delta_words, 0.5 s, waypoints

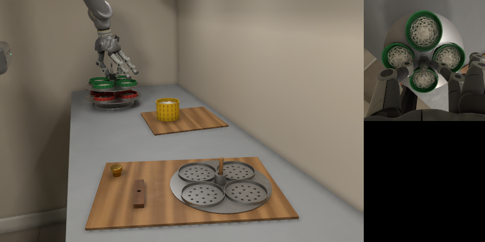R -330 276 1476, 7 98 16, 91 0 -40, 27, tips 0 -27 176, 30 112 167, 0 23 178, -30 111 167. Base. Camera 434, 0 33 94, 100 1 0

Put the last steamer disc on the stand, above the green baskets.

R left 3 up 13 near 22 tipaway 0 open 11t500494500i500508493m500507500r500510493 B500500500
